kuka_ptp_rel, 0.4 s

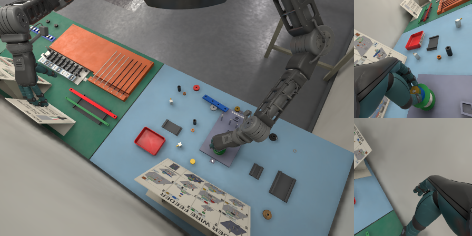R joints -30 59 47 129 66 -80 14, 405 -466 411, 0 0 -100, 100 0 0, 96, tips 15 -12 123, 21 106 124, 4 106 125, -13 107 122. L joints 36 40 -62 82 84 -50 -59, 492 153 84, 1 1 -100, -17 99 1, 17, tips 19 -30 124, 23 -62 125, 6 -62 125, -10 -43 56. Torso joints 525. Base. Camera 751 64 974, -40 -12 -91, -6 99 -10

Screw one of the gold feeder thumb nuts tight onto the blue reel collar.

R: PTP_REL {A1 -0.03, A2 -0.06, A3 0.01, A4 0.06, A5 -0.02, A6 -0.02, A7 0.01}
L: PTP_REL {A1 0.01, A2 0.13, A3 0.04, A4 0.20, A5 -0.01, A6 -0.08, A7 0.12}
L: GRIP(24.8)
L: SET_thumb({thumb_x 8.0, thumb_y 33.3, thumb_z 12.4})
L: SET_index({index_x 0.7, index_y -18.4, index_z 5.2})
L: SET_middle({middle_x 0.0, middle_y -15.8, middle_z 5.4})
